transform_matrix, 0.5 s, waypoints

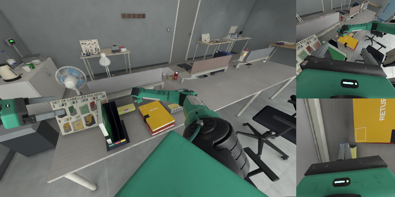R 678 -537 169, 38 -43 -82, -83 22 -51, 0. L 576 -22 520, 4 -93 -36, -100 -5 2, 110. Base. Camera 114 -63 791, 52 -56 -64, -73 -68 0
right matrix: -0.398 -0.834 0.383 0.678 -0.877 0.222 -0.427 -0.537 0.271 -0.505 -0.819 0.169; gripper: 0.000
left matrix: 0.035 -0.998 0.045 0.576 -0.359 -0.055 -0.932 -0.022 0.933 0.017 -0.360 0.520; gripper: 0.110
base: 0.000 0.000 0.000

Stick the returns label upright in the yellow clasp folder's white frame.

right matrix: -0.375 -0.908 0.189 0.663 -0.907 0.317 -0.278 -0.578 0.192 -0.276 -0.942 0.117
left matrix: 0.034 -0.998 0.045 0.576 -0.358 -0.055 -0.932 -0.022 0.933 0.016 -0.360 0.520
base: -0.001 0.000 0.000
